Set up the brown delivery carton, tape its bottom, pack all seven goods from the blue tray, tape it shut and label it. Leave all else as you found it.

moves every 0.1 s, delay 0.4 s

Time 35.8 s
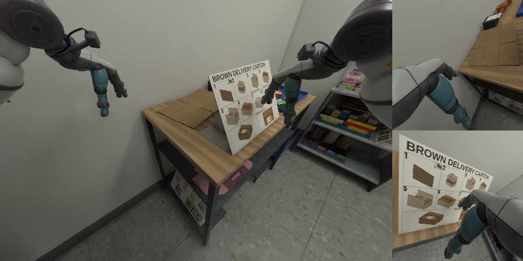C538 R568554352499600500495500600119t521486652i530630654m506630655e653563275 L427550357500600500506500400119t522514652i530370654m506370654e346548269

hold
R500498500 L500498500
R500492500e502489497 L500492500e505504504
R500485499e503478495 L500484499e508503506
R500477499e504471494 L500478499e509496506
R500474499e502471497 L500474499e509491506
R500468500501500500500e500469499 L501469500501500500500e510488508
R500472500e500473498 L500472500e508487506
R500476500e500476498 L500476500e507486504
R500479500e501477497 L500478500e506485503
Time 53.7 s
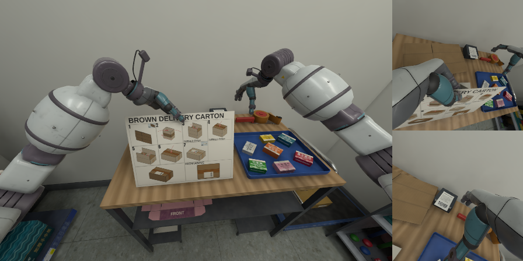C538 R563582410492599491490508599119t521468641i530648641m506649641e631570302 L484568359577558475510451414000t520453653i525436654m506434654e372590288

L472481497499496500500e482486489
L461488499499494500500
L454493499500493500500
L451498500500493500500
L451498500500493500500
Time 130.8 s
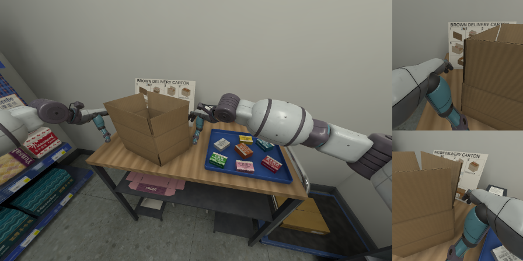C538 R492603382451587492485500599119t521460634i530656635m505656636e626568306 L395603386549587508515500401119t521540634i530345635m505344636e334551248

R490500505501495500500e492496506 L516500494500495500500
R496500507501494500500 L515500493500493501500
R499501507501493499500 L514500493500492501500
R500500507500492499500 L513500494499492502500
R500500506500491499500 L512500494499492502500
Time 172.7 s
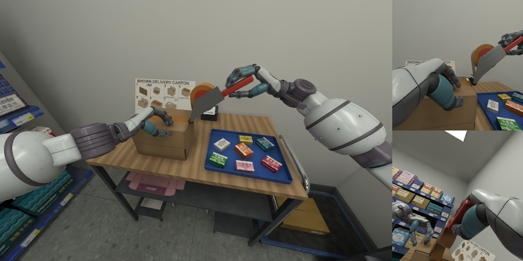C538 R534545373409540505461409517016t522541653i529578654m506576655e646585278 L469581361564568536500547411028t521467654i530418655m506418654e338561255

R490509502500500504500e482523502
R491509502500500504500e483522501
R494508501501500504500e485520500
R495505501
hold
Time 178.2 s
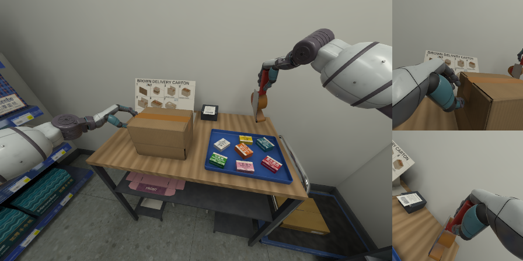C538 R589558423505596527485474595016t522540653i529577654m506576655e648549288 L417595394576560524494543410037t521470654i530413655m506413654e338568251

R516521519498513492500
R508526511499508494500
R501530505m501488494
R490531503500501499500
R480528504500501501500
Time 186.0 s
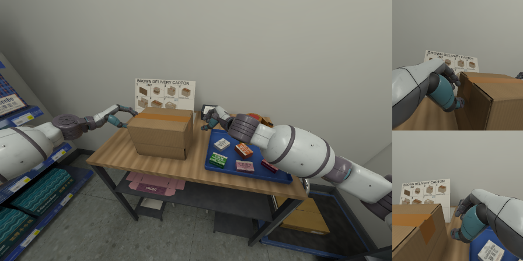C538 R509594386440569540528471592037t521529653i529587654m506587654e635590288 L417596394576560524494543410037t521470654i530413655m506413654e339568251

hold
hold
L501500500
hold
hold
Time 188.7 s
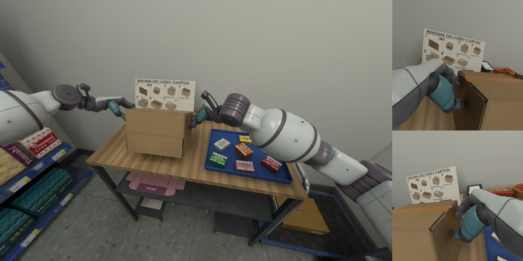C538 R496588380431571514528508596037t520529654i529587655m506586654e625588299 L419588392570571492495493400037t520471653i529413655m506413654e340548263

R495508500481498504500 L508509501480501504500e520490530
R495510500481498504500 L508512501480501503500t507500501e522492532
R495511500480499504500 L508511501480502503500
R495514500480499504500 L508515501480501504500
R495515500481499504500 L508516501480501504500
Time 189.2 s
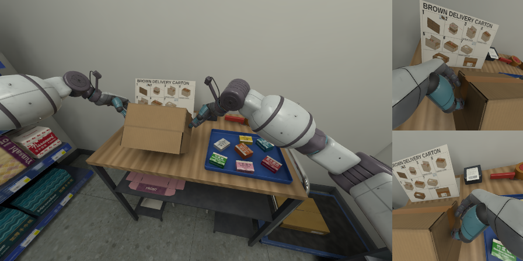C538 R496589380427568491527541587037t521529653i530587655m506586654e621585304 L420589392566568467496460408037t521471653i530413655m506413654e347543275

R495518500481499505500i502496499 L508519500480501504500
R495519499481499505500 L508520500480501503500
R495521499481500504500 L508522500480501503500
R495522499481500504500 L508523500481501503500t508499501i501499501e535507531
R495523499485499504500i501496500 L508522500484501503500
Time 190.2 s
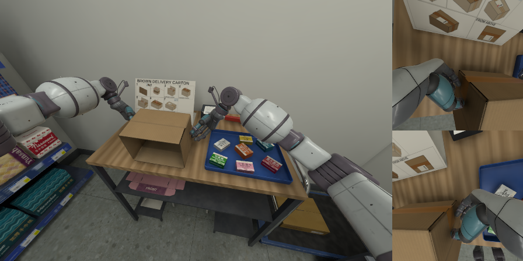C538 R496606379421540455519588544038t522529653i531587655m506586654e611591308 L420606392560540430501413451036t521470654i531413655m506413654e374545304

Rt497500500i499503500 L500501501501500500500t494500499
hold
Ri499502500
L499499499
hold
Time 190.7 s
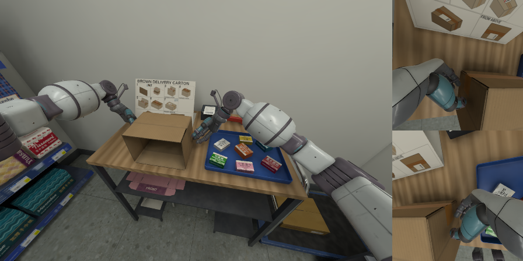C538 R499608378420541456519586547035t523529653i531584654m506586654e613593306 L418609393559541431501414450037t526471653i530413655m506413654e375547305

R501499499
hold
hold
hold
L500500500
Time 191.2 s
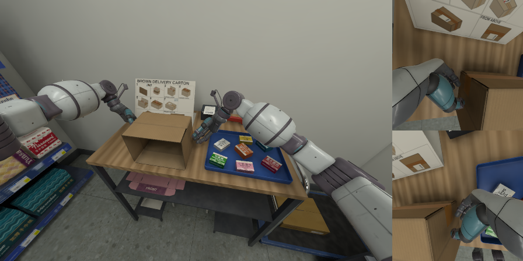C538 R499608378420541456519587546037t522529653i530586654m506586654e613593306 L418609393559542431501414449037t522470653i530414655m506413654e375547305

hold
R500499499505500499500 L500499499504500499500
R500497498512500498500e512496494 L499497498512500498500
R500495496518500497500 L498495496518500496500
R500494494520500497500 L498494495520500496500
R499496494520500496500 L498495495520499496500e466499466
R500497496520500496500 L498496497521499496500e468499466
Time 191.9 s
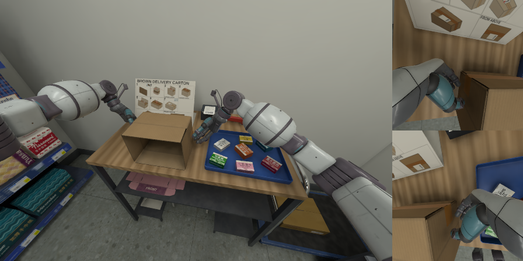C538 R499608377420541456519586547037t522529653i530586654m506586654e614593305 L418609393559542431501414449037t522470653i530414655m506413654e374547304

R500497496520500497500 L499496497521499495500t499500500e470502465
R500496496520500497500 L499496495520500495500
R499497494520500497500 L499496494520500495500
R499496494520500497500 L499496495521499495500
R499498494520500497500 L499498494521499495500
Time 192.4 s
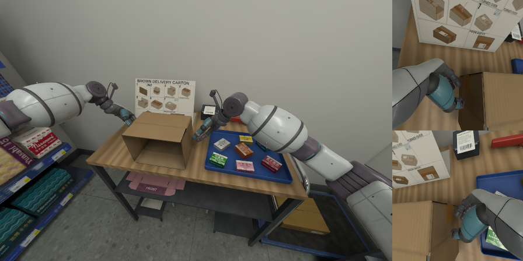C538 R499607376424559473524564574037t522529653i530586654m506586654e621591300 L417607392561559448497436423037t522470653i530414655m506413654e357546289

R498498495520500497500e509504488 L499497494520500495500
R498498495520500496500 L499498494520500495500
R498498495520500496500 L500498494520499495500
R498499494520500497500 L500499493520499496500e487509472
R498498494520500497500 L500498493520500495500e489510474
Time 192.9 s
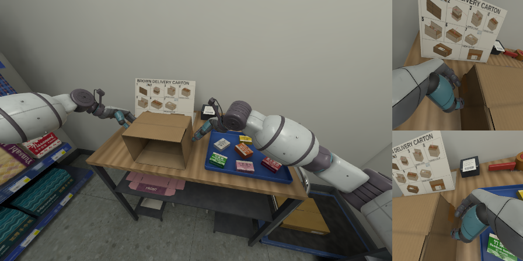C538 R499605375427569494526536590037t522529653i530586654m506586654e627593294 L417606390565569469493464407037t521470653i530414655m506413654e346550272

R498498494520500497500 L501498493520500495500
R497500494520500497500 L501500494520500495500
R496500495520500497500e500517486 L501500494520500495500
R496500496520500497500e499518486 L501501494520500495500e497525479
R494500497518501497500e495518489 L505501495518500495500e499525483
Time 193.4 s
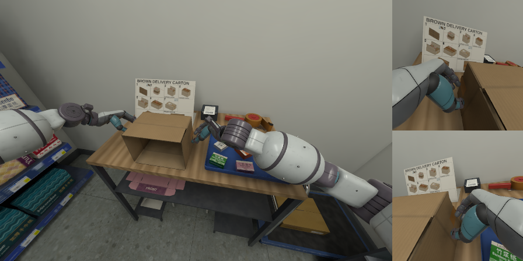C538 R499604373433571521527497596037t522529653i530586654m506586654e630597288 L417605388570571496492503400037t521470653i530414655m506413654e339554258

R489501499513501498500 L510500495514500496500e502526488
R488497502 L512496496506500498500e502517494
R492492503498500501500 L508491499497500500500e500499501
R495487504490500503500 L508486502490501501500e500483511
R497487505484499504500t503500500 L509486503484502502500e501477517
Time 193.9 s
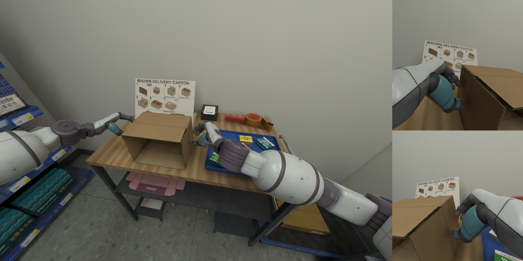C538 R497603371437564544526463589037t522529653i530586654m506586654e630605281 L418604386574564520493537407037t521470653i530414655m506413654e336564247

R497489506480499504500t504500500i502501501 L508489504481502504500t502501501i502501500e503476521
R496492506479499504500t505500500 L508493505479502504500
R496492506479499504500t506500500i503501501 L507494506479501504500i503501500
R496495506479499503500t506499501 L508496506479501504500t503501500
R496496507479499503500t506499501 L508497506479502505500i503501500
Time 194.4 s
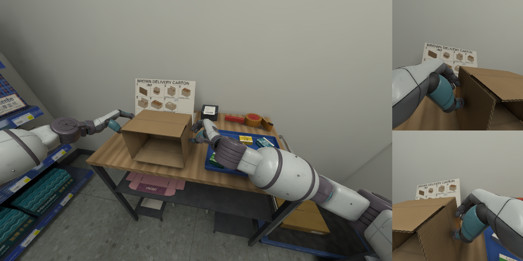C538 R495599372437564543527466590036t518529653i528586654m506586654e628604286 L419600386575564519495534406037t520470653i528413655m506413654e336563248

R496498507479498504500t506499501i502500501 L508499505479502505500
R496500507479498505500t506499501e491488516 L508501505479502505500i503502500
R496501507479499504500t506499501 L509502506479502504500e517488533
R496503506479499504500t506499500 L509504506479502504500t503502501
R496505506479499504500t507499500 L509506506479502504500
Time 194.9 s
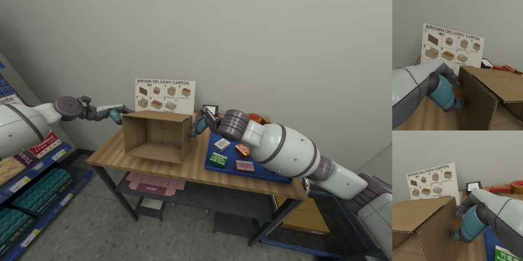C538 R495596374432571517529504596036t520530653i530586654m506586654e625595294 L420596388570571493494496400037t520470653i529413655m506413654e339554260

R496508506479499504500i502502500 L509509505479502504500i502502500
R496509506479499504500 L509509505479502504500t502501500i502502500
R495511506479499505500i501502500 L509511505479501504500
R495512506479500505500t507500500 L509513505479501504500
R496514506480500504500 L509515505479502504500e534498538
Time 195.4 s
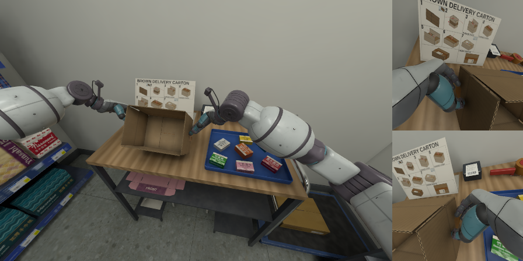C538 R496597377427568492527539588036t520529653i530586655m506586654e622591300 L420597391566568467495461408037t522471654i530413655m506413654e347549275

R496516506480500504500 L509517505480502503500i501502500e536499538
R495517505479500504500t508499501 L509517505480502503500
R495518505479500505500 L508519504479502503500
R495519504482500504500 L508520502481502503500
R495520503486500503500 L508520501486501502500i501503500e534506525
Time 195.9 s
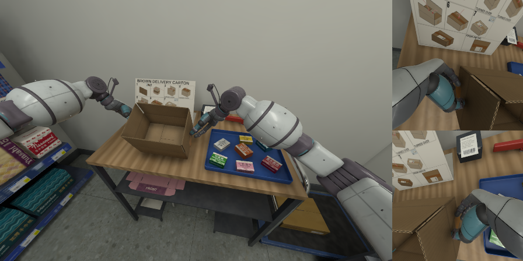C538 R496602379423556469523569569036t520530653i530587655m506586654e615592304 L420603393562556445499431428038t522471653i530413655m506413654e361548292

R495515500492500502500i500501501 L507515500492501501500
R494508498 L507506499t502501500
hold
Ri500502500
hold
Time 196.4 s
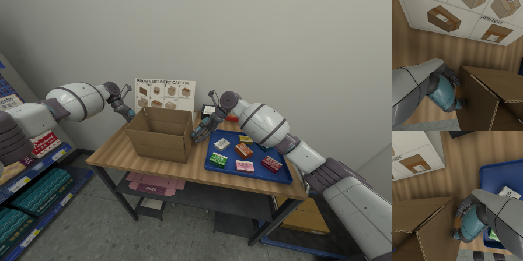C538 R497610381420540455518587545036t521530653i530587655m506586654e608595307 L421611394560540431502413451038t521471653i530413655m506413654e379551307

Ri501503500 Li501504499
Rt508501500 L507499499499501499500
hold
hold
Lt503501501
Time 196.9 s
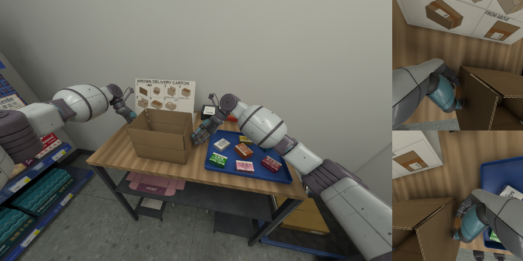C538 R497613381420537453517590541037t521528653i529586655m506586654e607596307 L421614395559538429503411455037t521470653i530413655m506413654e382552309

R496499499t508501500 L505499498501501499500i502504499
R504497497503501499500i501501500 L497496500503501499500
R513493496507500498500t508499500i501503500m500502500 L488492501507500498500t503503501i502502500m500498500
R518489497510495497500t505495500i500505500m500506500 L483487499512501497500t501507500i501496500m500494500
R516486499511490496500t496491500i499507500m500509500 L484485497516502497500t498508500i499489501m500491500
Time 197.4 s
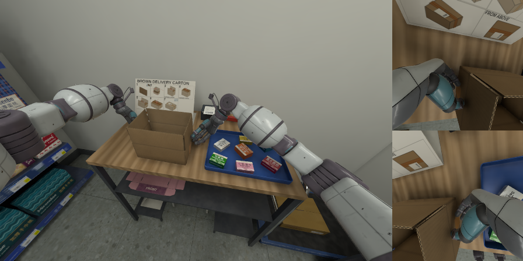C538 R497613381420537453517590541038t521529653i530587655m506586654e607596307 L421614395559538428503411455037t521471653i530413655m506413654e382552310

R511486501512487495500t493489500i499509500m500510500 L488484496517502497500t498506499
R510488502512486495500t494489500i499510500m500510500 L490484496518502496500i498494500e465492470
R510488503512486496500t497491500i500509500m500509500 L491484496518502496500i499498500e467493469
R511488503512486496500 L491483495519502496500e468495468
R511487502512486495500t499497500e506484504 L491484494518502497500
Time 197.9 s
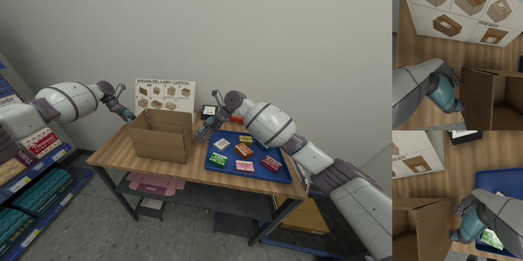C538 R503610380426547452516582555051t526522653i530594655m506594654e612594305 L415610395558549435499420440051t523478654i531408655m506406655e373550303

R511487502512486495500e507484504 L491484494518502497500
R511488503512486496500 L491484494518502496500
R511492502512486496500 L491485494519502496500
R512492502512486495500 L491484495519502496500
R512493502512486495500 L491484495518502496500
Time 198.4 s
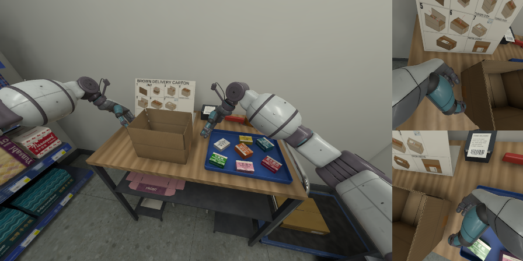C538 R509604381443564448507567574072t522512653i530605655m506604654e615587307 L411602393558564450492444418056t522480653i530404655m506404655e357546288

R512495502512486496500 L491485494518502496500
R512497501512486496500 L491486494518502496500
R511498501512486495500 L491486494518502497500e485502471
R511498501512487495500 L491486495517502497500
R512499501512486496500 L494491497511501497500
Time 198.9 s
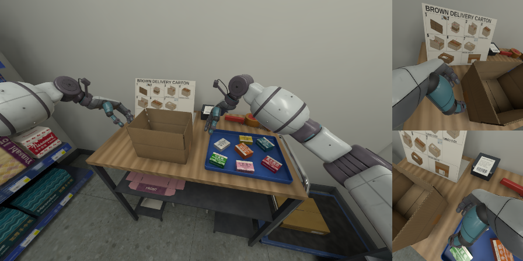C538 R516600382461578452491549587073t521511653i530605655m506604654e618581308 L406594391560574471486474405056t522480653i530404655m506404655e346548272

R513501500512486496500
R513502501512486496500
R514503501512486495500
R513503501512486495500 L500500500
R513503500512486496500
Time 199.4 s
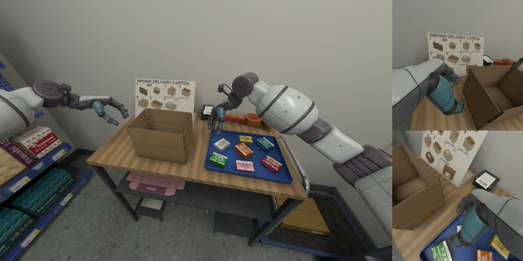C538 R523600383479590463472531591073t521511653i530605655m506605654e623579306 L403588390563577489483500402056t522480653i530404655m506404655e339550260

R513503500512486496500
R514503500512486496500
R514503501512486496500e516496487
R513503500511487496500
R508502500507492497500
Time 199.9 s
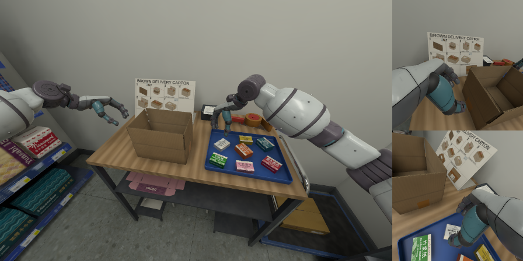C538 R530601384494598480452515586073t521511653i530605655m506605654e629578301 L403588390563576489483500401056t522480653i530404655m506404655e339550260

R503500500503497499500
hold
hold
R500501500
hold
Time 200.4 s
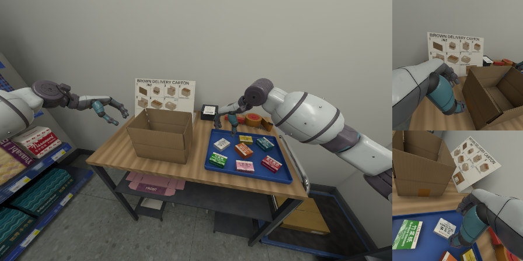C538 R536602385503600497436504577073t521511653i530605655m506605654e635577295 L403588390563576489483500401056t522480653i530404655m506404655e339550260

hold
R500501500 L501500499
hold
hold
hold
L513484502502501508500t499502500i500498500m500499500
